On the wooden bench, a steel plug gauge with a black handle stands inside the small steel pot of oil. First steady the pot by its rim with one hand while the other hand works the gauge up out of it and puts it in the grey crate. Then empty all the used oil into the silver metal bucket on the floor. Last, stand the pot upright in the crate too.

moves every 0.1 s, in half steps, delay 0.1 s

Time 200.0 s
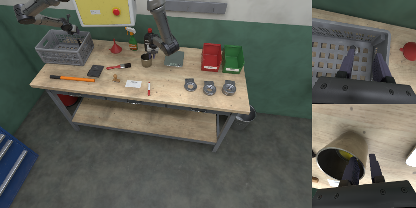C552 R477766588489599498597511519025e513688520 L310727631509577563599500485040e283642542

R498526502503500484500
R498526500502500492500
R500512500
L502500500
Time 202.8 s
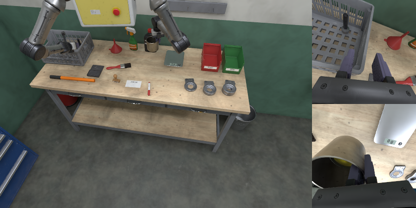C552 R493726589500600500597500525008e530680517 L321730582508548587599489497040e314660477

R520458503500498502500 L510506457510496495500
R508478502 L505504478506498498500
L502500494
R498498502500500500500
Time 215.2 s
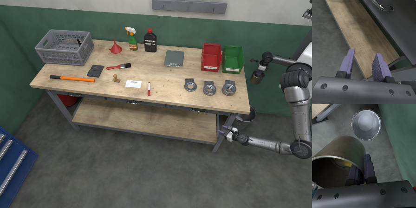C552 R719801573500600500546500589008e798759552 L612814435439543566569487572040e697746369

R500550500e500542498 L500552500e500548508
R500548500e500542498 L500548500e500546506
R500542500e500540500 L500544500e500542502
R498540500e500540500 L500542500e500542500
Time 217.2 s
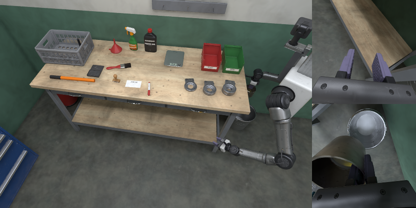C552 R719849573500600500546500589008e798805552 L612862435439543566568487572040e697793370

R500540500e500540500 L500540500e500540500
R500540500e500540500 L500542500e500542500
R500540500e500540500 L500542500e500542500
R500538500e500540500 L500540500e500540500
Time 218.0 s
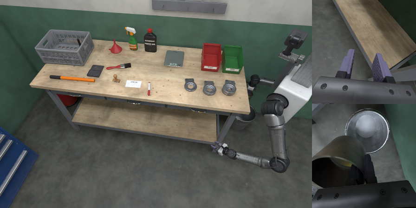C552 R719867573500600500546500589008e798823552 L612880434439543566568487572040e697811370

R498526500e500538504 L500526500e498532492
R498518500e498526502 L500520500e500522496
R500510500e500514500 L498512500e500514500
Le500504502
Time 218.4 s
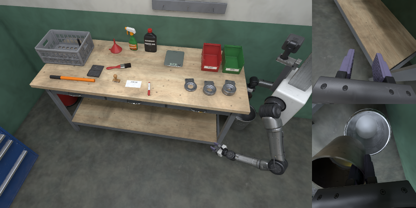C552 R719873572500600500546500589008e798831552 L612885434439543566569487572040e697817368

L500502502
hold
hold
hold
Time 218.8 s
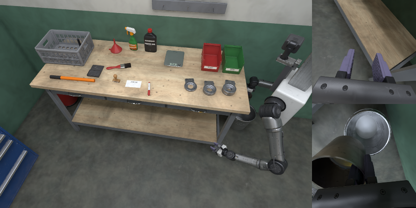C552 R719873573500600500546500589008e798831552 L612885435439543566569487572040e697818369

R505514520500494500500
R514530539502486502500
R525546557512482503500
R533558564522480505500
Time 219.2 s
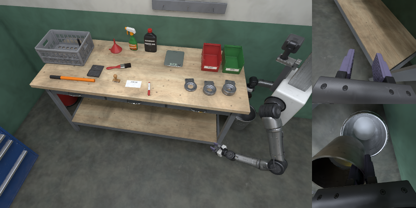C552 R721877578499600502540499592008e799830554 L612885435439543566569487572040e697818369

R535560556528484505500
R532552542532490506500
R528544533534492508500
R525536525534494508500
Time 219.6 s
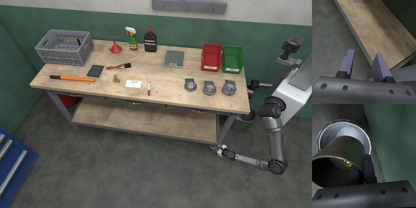C552 R727889589495598521531482593008e805826554 L612885435439543566569487572040e697818369

R521526519534496508500
R517518513536498508500
R512508505536498508500
R508500498535500510500
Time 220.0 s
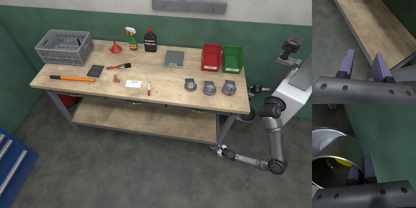C552 R732895594488587549530457585008e809826546 L612885435439543566569487572040e697818369

R506494494535500510500
R503490490534500508500
R501488488534500508500
R503488488532500508500
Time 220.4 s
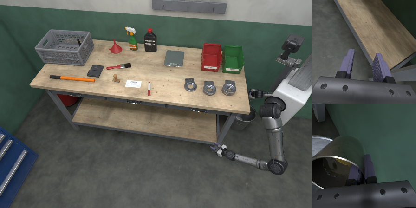C552 R733895593483572567533440573008e810828533 L612885435439543566568487572040e697818369

R503490486530500508500
R503490488530500508500
R503492486528500509500
R503492486526500507500e488506459
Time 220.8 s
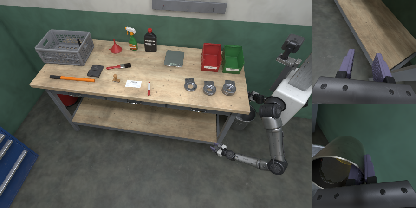C552 R734892590478550584538425555008e809831519 L612885435439543566568487572040e697818369

R503492486526500507500e490504470
R505494486526500507500
R503494484524500507500
R503494484524500505500
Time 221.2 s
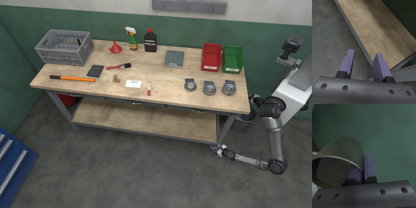C552 R735891586476532592542418539008e806832511 L612885435439543566568487572040e697818369

R503492486526500505500
R503492484526500507500
R505492484524500507500
R505492482524500507500
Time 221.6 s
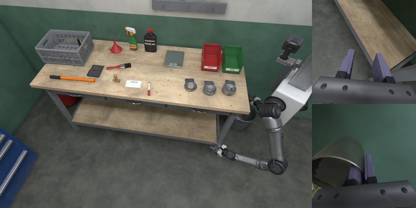C552 R736890582475512596546414523008e805833510 L612885435439543566568487572040e697818369

R505492482526500507500
R505492482526500507500
R505494482526500507500
R505494480526500507500
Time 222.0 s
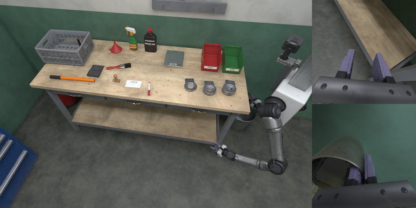C552 R737888578475492596550414506008e803834511 L612885435439543566568487572040e697818369

R505496478528500507500
R505496476530500506500
R507498476530500508500
R507498476530500508500
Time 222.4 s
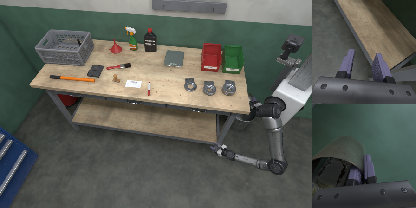C552 R738887573476470592555417488008e798837512 L612885435439543566568487572040e697818369

R507498474532502508500
R507500476530502508500
R505500480524500507500
R503500486518500505500
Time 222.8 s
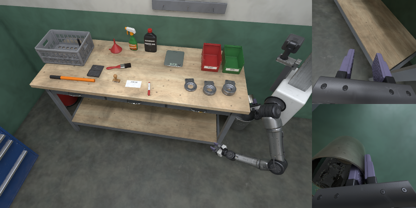C552 R740887567478448583560426469008e790841514 L612885435439543566568487572040e697818369

R502500492510500503500
hold
hold
hold
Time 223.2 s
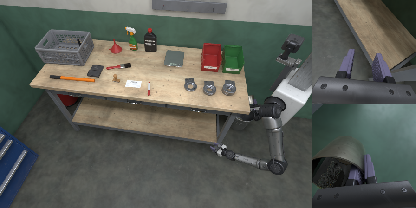C552 R740887566479443579561429465008e787842515 L612885435439543566568487572040e697818369

hold
L500500500
hold
hold
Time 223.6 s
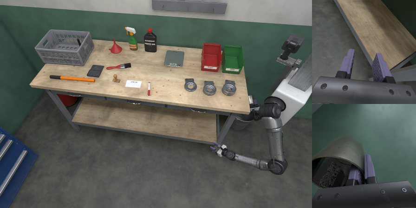C552 R740887566479443579561429465008e787842515 L612885435439543566569487572040e697818369

hold
hold
hold
hold
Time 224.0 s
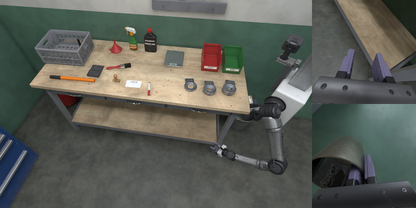C552 R740887566479443579561429465008e787842515 L612885435439543566569487572040e697818369

hold
hold
hold
hold
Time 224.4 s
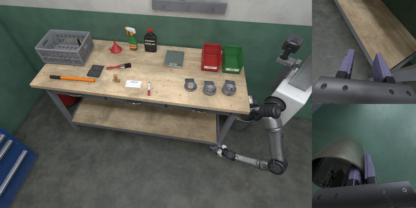C552 R740887566479443579561429465008e787842515 L612886435439543566568487572040e697818369

hold
hold
hold
hold
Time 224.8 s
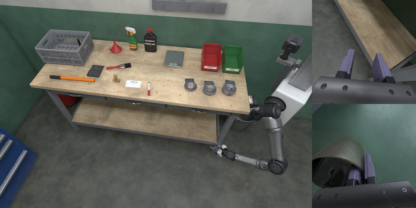C552 R740887566479443579561429465008e787842515 L612885435439543566568487572040e697818369

hold
hold
hold
R500496500
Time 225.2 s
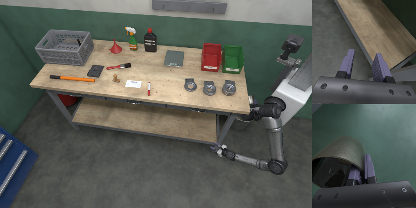C552 R740887566479443579561429465008e787842515 L612885435439543566568487572040e697818369

hold
R500496502502500500500
R500498502
hold
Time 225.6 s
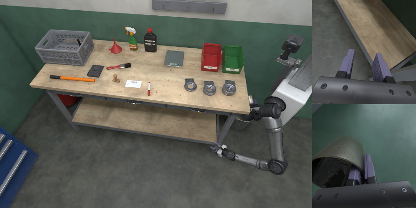C552 R740886566479443579561429465008e787842515 L612886435439543566569487572040e697818369

hold
hold
hold
hold
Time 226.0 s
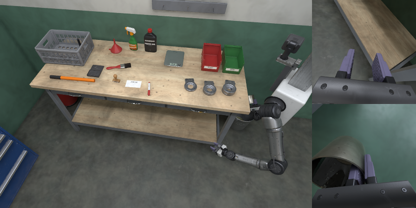C552 R740887566479442579561429465008e787842515 L612885435439543566569487572040e697818369

hold
hold
hold
hold
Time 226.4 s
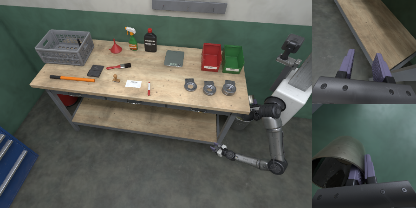C552 R740887566479442579561429465008e787842515 L612885435439543566569487572040e697818369

hold
hold
hold
hold
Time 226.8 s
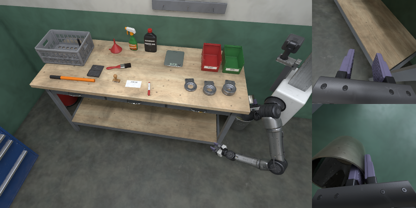C552 R740887566479442579561429465008e787842515 L612885435439543566569487572040e697818369

hold
hold
R497500510488500497500
R495500520476500493500
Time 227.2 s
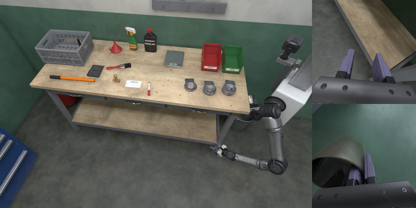C552 R740887566479443580561429465008e787842515 L612885435439543566568487572040e697818369

R494500530464500492500
R492502538455500488500
R492502540451500486500e549474483
R492502540451500488500
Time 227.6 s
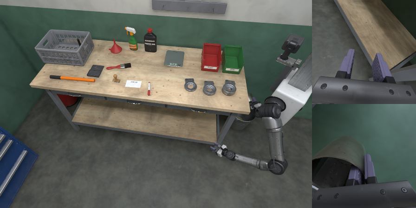C552 R739887572477467591556418485008e796838513 L612886434439543566569487572040e697818369

R490504539449500489500
R490506539449500487500
R490506537449500487500
R492506534449500489500
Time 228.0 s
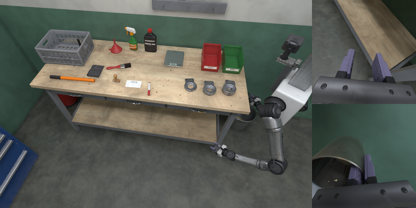C552 R736888582476511596545414522008e804833510 L612886435439543566569487572040e697818369

R492506530453500490500
R493506526457500490500e498502500
R493508524455500490500
R493510524453500488500
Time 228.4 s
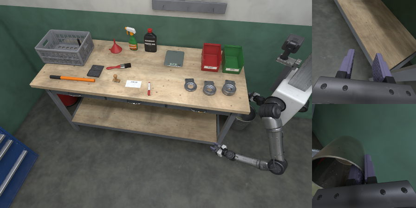C552 R734890589478546586539423551008e805832507 L612885434439543566569487572040e697818369

R493508518453500488500
R490506505451500488500
R485502483447502489500
R480494459447506489500
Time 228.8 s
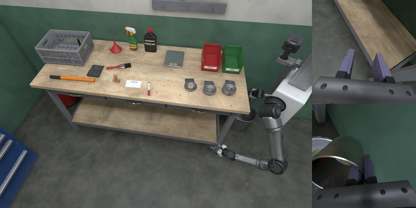C552 R733891591484575564533443575008e809831524 L612886435439543566569487572040e697818369

R473482437447510491500
R468474418450510493500
R465468410450514493500
R465462408452518492500
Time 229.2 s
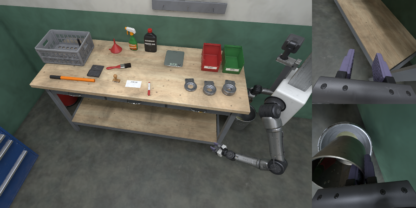C552 R726886576493595531535473590008e806832532 L612885435439543566569487572040e697818369

R470458423458526494500
R480458453466534496500
R491464484476536497500
R502474508488532499500
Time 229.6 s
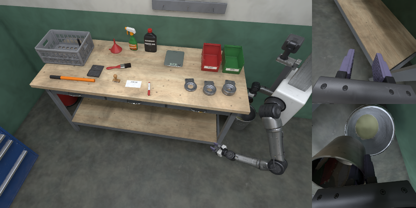C552 R721877563499600503552498585008e796838527 L612885434439543566568487572040e697818369

R507484516496522500500
hold
hold
hold
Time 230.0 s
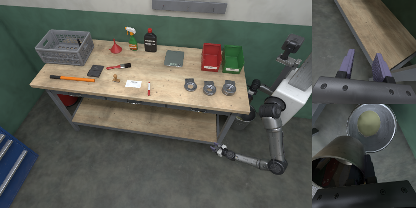C552 R722874565500600500563500578008e793840526 L612886435439543566568487572040e697818369

hold
R500500500498500500500
hold
R500494502 L500496500
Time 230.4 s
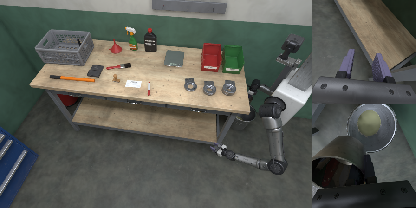C552 R722875565500600500563500578008e793840526 L612885435439543566569487572040e697818369

R500488500e502488506 L500488500e500488500
R500480500e502476504 L500480500e500480500
R500472500e500470500 L500474500e500472502
R500466500e500464500 L500468500e500466502
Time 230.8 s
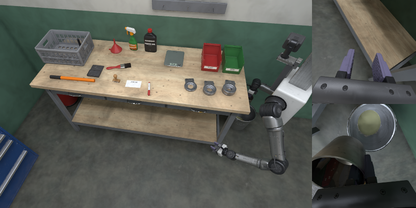C552 R722871565500600499563500578008e793837527 L612882435439543566569487572040e697815368

R500458500e500460500 L500458500e500460500
R500452500e500460502 L500452500e500454496
R500448500e498460502 L500450500e498452492
R500452500e498460502 L500454500e498454494
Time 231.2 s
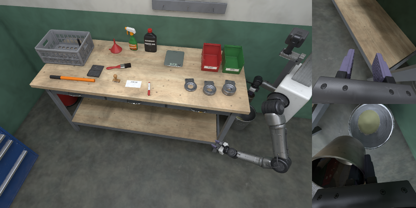C552 R722861565500600499563500578008e793829527 L612872435439543566568487572040e697807368

R498458500e500460502 L500458500e500460500
R500460502e500460500 L500460500e502460502
R500458502e500460500 L500460500e500460500
R500462500e500460500 L500462500e500462502
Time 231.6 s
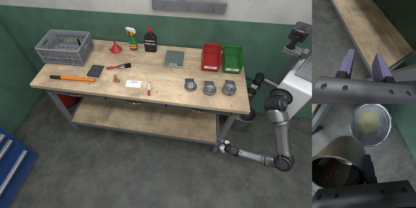C552 R722852565500600499563500578008e793820527 L612863435439543566568487572040e696797367

R498460500e500460500 L500460500e500460500
R500460500e500460500 L500462500e500460502
R500458500e500460500 L500460502e500460500
R500460500e500460500 L500460502e500460500
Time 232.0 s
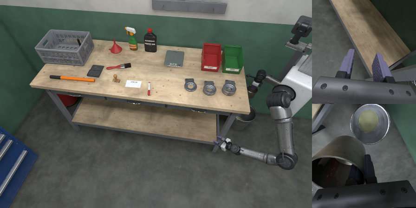C552 R722843565500600499563500578008e793811527 L612854434439543566569487572040e696788367

R500460500e500460500 L500462500e500460502
R500458500e500460500 L500458500e500458500
R500458500e500460500 L500458500e500460500
R500460500e500460500 L500462500e500460502
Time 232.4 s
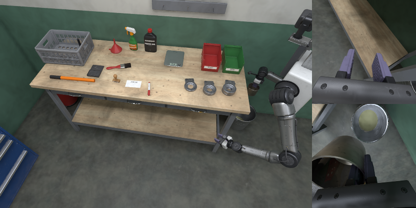C552 R722834565500600499563500578008e793802527 L612845435439543566568487572040e696779367

R500460500e500460500 L500460500e500460500
R500460500e500460500 L500460500e500460500
R500462500e500460500 L500462500e502462502
R500460500e500460500 L500462500e500462502
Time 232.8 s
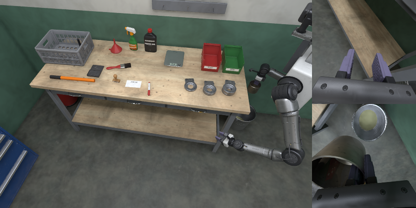C552 R722826565500600499563500578008e793793527 L612837435439543566569487572040e696770367

R500458500e500460500 L500460500e500460500
R500458500e500460500 L500458500e500458500
R500460500e500460500 L500460500e500460500
R500462500e500460500 L500462500e500462502
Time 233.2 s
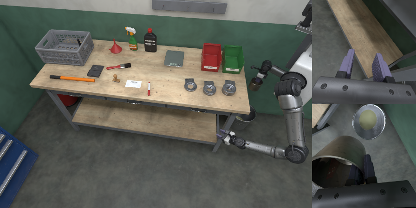C552 R722816565500600499563500578008e793784527 L612827435439543566569487572040e696762367

R500460500e500460500 L500462500e500462502
R500458500e500460500 L500460500e500460500
R500458500e500460500 L500460500e500460500
R500460500e500460500 L500460500e500460500
